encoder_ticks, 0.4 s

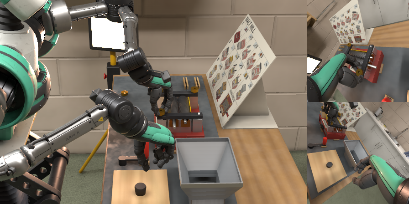R joints -24 82 41 132 88 -63 3, 415 -270 203, 0 0 -100, 82 57 0, 18, tips 15 31 124, 23 63 125, 6 64 125, -10 40 66, -21 39 60. L joints 106 27 -101 116 66 -107 135, 452 71 146, 0 -1 -100, -66 -75 1, 17, tips 16 -31 124, 24 -62 125, 6 -63 125, -10 -40 63, -21 -39 57. Torso joints 215. Base. Camera 385 -1152 858, 3 87 -49, 100 -4 0
1776,2980,2517,3551,3054,1326,2082,18,15,31,124,23,63,125,6,64,125,-10,40,66,-21,39,60,3250,2356,902,3363,2798,835,3581,17,16,-31,124,24,-62,125,6,-63,125,-10,-40,63,-21,-39,57,215,0,0,2048

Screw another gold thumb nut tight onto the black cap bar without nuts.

1777,2979,2518,3552,3055,1324,2082,18,15,31,124,23,63,125,6,64,125,-10,40,66,-22,39,60,3296,2550,851,3517,2654,1162,3112,2,17,-52,117,22,-51,121,6,-53,121,-10,-40,59,-21,-40,54,214,0,0,2048
